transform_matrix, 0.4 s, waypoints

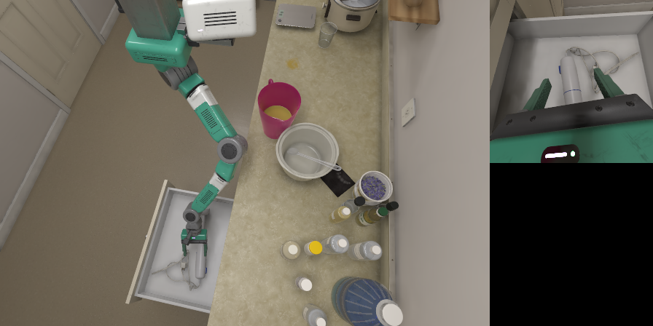R 112 -616 756, 7 -72 -69, -98 -17 9, 82. Base. Camera 397 -606 2014, -10 35 -93, 98 18 -4
matrix: 0.183 -0.981 0.068 0.112 -0.669 -0.175 -0.722 -0.616 0.720 0.086 -0.688 0.756; gripper: 0.082
base: 0.000 0.000 0.000

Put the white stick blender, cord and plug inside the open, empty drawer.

matrix: 0.182 -0.981 0.065 0.081 -0.671 -0.172 -0.721 -0.607 0.719 0.088 -0.690 0.835
